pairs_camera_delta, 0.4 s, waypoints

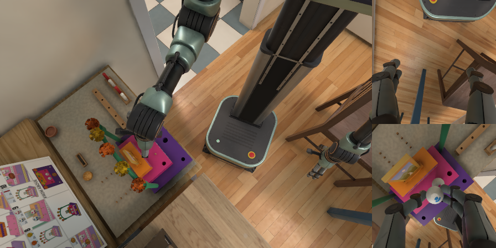R -138 62 681, -19 28 94, -1 -96 29, 26, tips 0 -22 146, 12 20 147, -12 22 147. L 605 172 920, 19 31 93, 42 -88 21, 126, tips 0 75 145, 12 -74 147, -12 -74 147. Base. Camera 1592, -7 -30 -95

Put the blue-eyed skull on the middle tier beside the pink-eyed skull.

R: position x=+24 y=+39 z=+18 rotation rx=-0.7 ry=+1.4 rz=+4.6 grip=-15 thumb thumb_x=+0 thumb_y=+8 thumb_z=-2 index index_x=+0 index_y=-4 index_z=-2 middle middle_x=+0 middle_y=-7 middle_z=-2 | L: position x=+0 y=+0 z=+0 | base forward=+0 left=+0 turn_left=+0.0
